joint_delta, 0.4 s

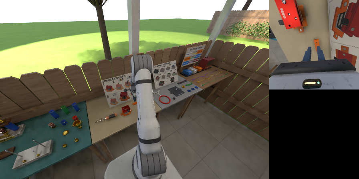R joints 21 40 102 0 38 75, 564 -191 88, -1 1 -100, 99 -11 -1, 20. Torso joints 507. Base. Camera -1 110 768, 67 -36 -65, -47 -88 0

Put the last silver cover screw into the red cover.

R531560446499495256500 B500500500
